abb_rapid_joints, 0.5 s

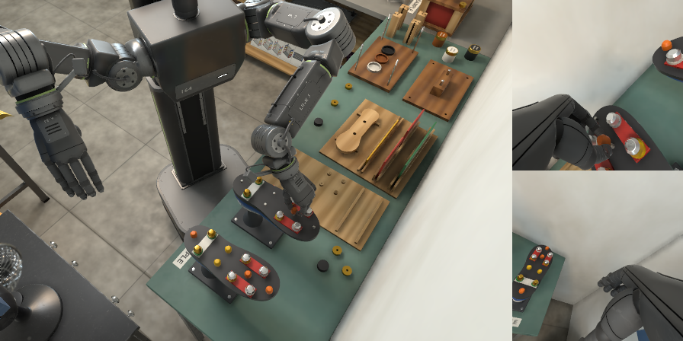R joints 6 122 24 100 -64 75 -158, 434 -368 476, 0 0 -100, 100 0 0, 81, tips 13 -10 103, 18 89 104, 3 90 105, -11 90 102, -24 88 86. L joints 115 8 -118 86 78 -70 98, 587 -3 211, 0 0 -100, -96 -29 0, 4, tips 13 -27 104, 14 -51 105, 5 -37 56, -8 -35 50, -18 -34 46. Torso joints 662. Base. Camera 891 -315 1015, -47 30 -83, 52 85 2
T_ROB_R: MoveAbsJ [6.0,122.3,24.2,100.3,-64.3,75.3,-157.7], vmax, fine, tool0;
T_ROB_R: g_MoveTo 80.6;
T_ROB_R: Set_thumb [12.5,-10.4,103.3];
T_ROB_R: Set_index [17.8,89.0,104.3];
T_ROB_R: Set_middle [3.3,89.6,105.3];
T_ROB_R: Set_ring [-10.5,89.9,102.2];
T_ROB_R: Set_little [-23.7,87.8,85.8];
T_ROB_L: MoveAbsJ [114.6,8.0,-118.1,86.0,78.1,-70.3,97.9], vmax, fine, tool0;
T_ROB_L: g_MoveTo 4.1;
T_ROB_L: Set_thumb [13.1,-27.1,104.1];
T_ROB_L: Set_index [13.5,-50.7,105.1];
T_ROB_L: Set_middle [5.4,-36.9,55.9];
T_ROB_L: Set_ring [-8.0,-34.8,50.2];
T_ROB_L: Set_little [-17.8,-33.6,45.5];
Set_torso [662.4];
Set_base [0.0,0.0,0.0];

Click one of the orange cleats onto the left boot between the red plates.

T_ROB_L: MoveAbsJ [112.9,7.7,-118.7,86.1,76.7,-69.7,99.3], vmax, fine, tool0;
T_ROB_L: g_MoveTo 0.4;
T_ROB_L: Set_thumb [13.7,-32.5,102.9];
T_ROB_L: Set_index [14.3,-44.9,103.4];
T_ROB_L: Set_middle [5.4,-36.9,55.8];
T_ROB_L: Set_ring [-8.1,-35.0,50.1];
T_ROB_L: Set_little [-17.1,-33.8,46.2];
Set_base [-0.1,0.0,0.0];
